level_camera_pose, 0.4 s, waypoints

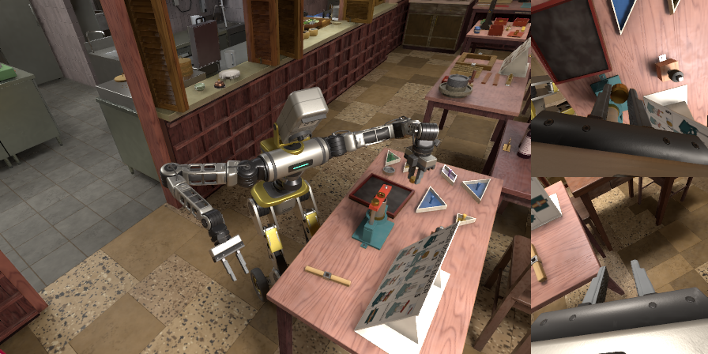R -141 895 651, 44 64 -63, -82 0 -57, 38. L 541 774 978, 1 100 0, 34 0 -94, 27. Base. Camera 1009, -4 60 80, 100 6 0
R465724413544564437418500443038 L635694494501600500534500406027 B500500500

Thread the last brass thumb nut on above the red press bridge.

L614691493500600500541500409001
